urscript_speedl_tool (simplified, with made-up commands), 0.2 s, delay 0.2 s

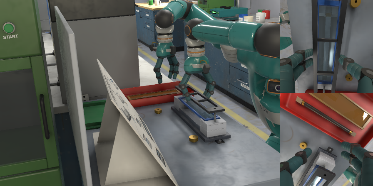R 84 395 1355, 0 100 -1, 66 1 75, 63, tips 0 -41 145, 12 39 146, -12 40 146. L 178 412 1159, 1 100 0, -96 1 -26, 50, tips 0 33 145, 12 -33 146, -12 -33 146. Base. Camera 1334, -2 32 95, 100 6 0

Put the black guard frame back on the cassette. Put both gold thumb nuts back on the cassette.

right: speedl(in_tool([0.000, 0.000, 0.000, 0.00, 0.00, 0.00]), a=5)
right: rq_move(126)
right: set_thumb([0.000, 0.000, 0.000])
right: set_index([0.000, 0.000, 0.000])
right: set_middle([0.000, 0.000, 0.000])
left: speedl(in_tool([-0.001, 0.000, 0.023, 0.00, 0.00, 0.00]), a=5)
left: rq_move(184)
left: set_thumb([0.000, 0.000, 0.000])
left: set_index([0.000, 0.000, 0.000])
left: set_middle([0.000, 0.000, 0.000])
set_base([0.000, 0.000, 0.00])
